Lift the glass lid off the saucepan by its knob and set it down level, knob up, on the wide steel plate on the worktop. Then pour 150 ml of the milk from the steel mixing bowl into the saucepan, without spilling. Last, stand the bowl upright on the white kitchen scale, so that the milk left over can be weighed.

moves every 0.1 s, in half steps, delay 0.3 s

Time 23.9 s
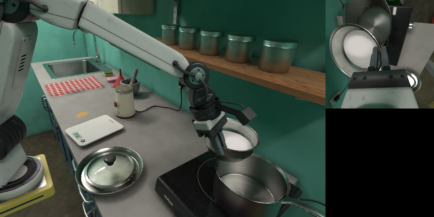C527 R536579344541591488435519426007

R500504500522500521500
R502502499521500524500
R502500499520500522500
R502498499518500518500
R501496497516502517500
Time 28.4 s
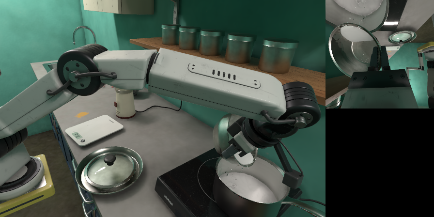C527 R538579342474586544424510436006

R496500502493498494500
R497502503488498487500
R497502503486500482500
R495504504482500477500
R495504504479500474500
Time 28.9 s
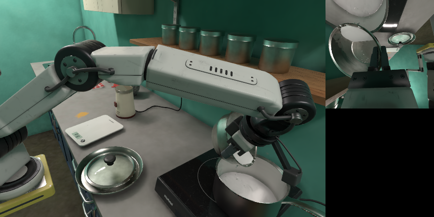C527 R538579342476588541425510435006

R495504504476500473500
R493504505476500473500
R495504504477500470500
R497504503477500470500
R498502501478500472500
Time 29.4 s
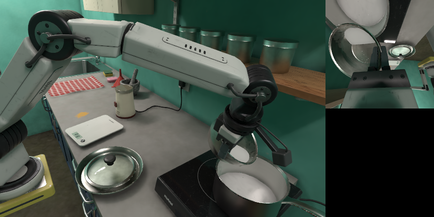C527 R536580343497597523428514432006

R500502500476500473500
R502502499475500471500
R504502498475500471500
R503500497478500472500
R500500500479498474500
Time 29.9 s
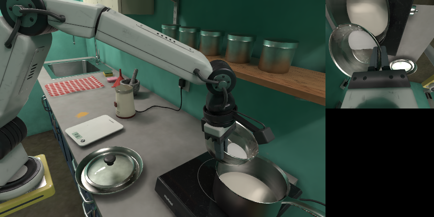C527 R536581344522597501432517429006

R491498510483496479500
R479498522489494485500
R461500537494488491500
R446500552497484497500
R432500567499480498500
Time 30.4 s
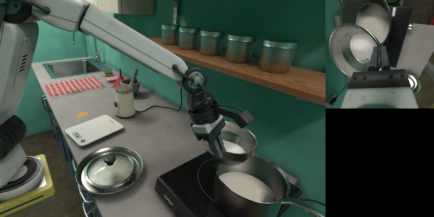C527 R535582345544589484437518424006

R423500577502478499500
R420502580500476500500
R423504581500476500500
R423508581500476500500
R423512581503476501500
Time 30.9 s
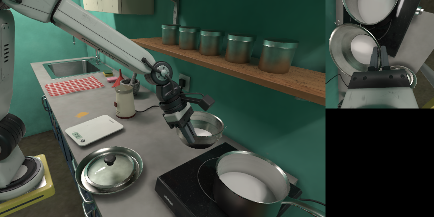C527 R519582361549587491451518415006

R424514583503476501500
R424516583501476502500
R426518582500476500500
R426520582502476499500
R423520581502476499500
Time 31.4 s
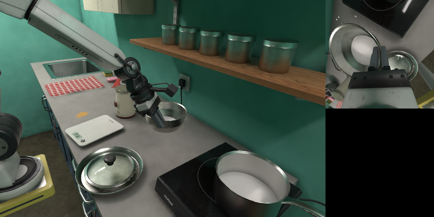C527 R498585382550587501471518406006

R420522578501478502500
R418522575501478502500
R415522573501478502500
R412520570500476500500
R411520567500476500500
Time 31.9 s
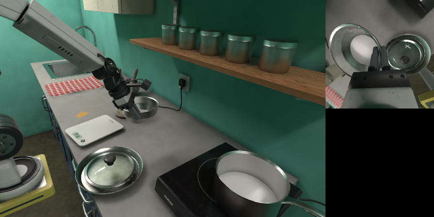C527 R477590403548587512492518402006

R409520563501478502500
R408522559501478502500
R408522559502478499500
R409526559502480499500
R422540551501482502500
